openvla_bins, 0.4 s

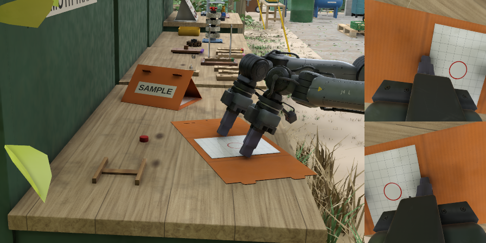R 121 28 1537, -42 89 15, -28 -29 92, 0. L 170 79 1374, -43 89 14, -27 -28 92, 0. Base. Camera 489, 2 -96 -29

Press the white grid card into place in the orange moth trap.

127 119 131 128 128 128 0 130 122 121 128 128 127 1 128 128 128
